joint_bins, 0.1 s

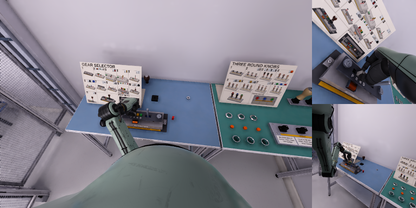R joints -40 8 119 -38 -100 22, 514 194 949, 5 -28 -96, 100 -6 7, 1, tips 20 41 149, 22 68 150, 8 54 76, -13 52 67. Torso joints 677. Base. Camera 102 8 1647, 58 6 -81, 11 -99 0

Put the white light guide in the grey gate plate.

128 127 127 128 129 129 0 128 128 128 128 128 128 128 128 128 128 128 128 128 128 128 128
